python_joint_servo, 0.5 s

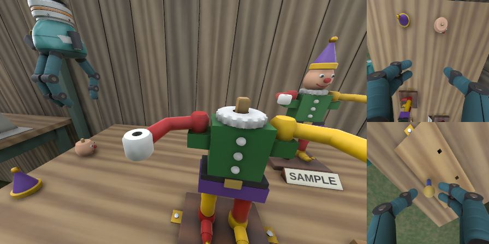R joints 90 89 -94 129 -93 66 -102, 350 -306 885, 0 1 -100, 94 -34 0, 39, tips 0 -28 146, 12 27 146, -12 27 147. L joints 96 106 -85 120 -76 81 48, 360 402 1002, 0 0 -100, 97 26 0, 60, tips 0 39 146, 12 -38 147, -12 -38 147. Torso joints 470. Base. Head 25 22. Camera 192 39 1058, 84 39 -38, 42 -91 0
right.servo_j([1.571, 1.561, -1.641, 2.243, -1.617, 1.153, -1.776])
right.gripper.move(0.039)
right.move_thumb(0.000, -0.028, 0.146)
right.move_index(0.012, 0.027, 0.146)
right.move_middle(-0.012, 0.027, 0.147)
left.servo_j([1.677, 1.846, -1.476, 2.090, -1.323, 1.410, 0.843])
left.gripper.move(0.060)
left.move_thumb(0.000, 0.039, 0.146)
left.move_index(0.012, -0.038, 0.147)
left.move_middle(-0.012, -0.038, 0.147)
torso.move(0.470)
base.move(0.000, 0.000, 0.000)
head.move(0.436, 0.387)

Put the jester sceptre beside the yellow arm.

right.servo_j([1.560, 1.556, -1.644, 2.241, -1.629, 1.145, -1.772])
right.gripper.move(0.031)
right.move_thumb(0.000, -0.024, 0.146)
right.move_index(0.012, 0.024, 0.146)
right.move_middle(-0.012, 0.023, 0.147)
left.gripper.move(0.061)
left.move_thumb(0.000, 0.040, 0.146)
head.move(0.434, 0.387)
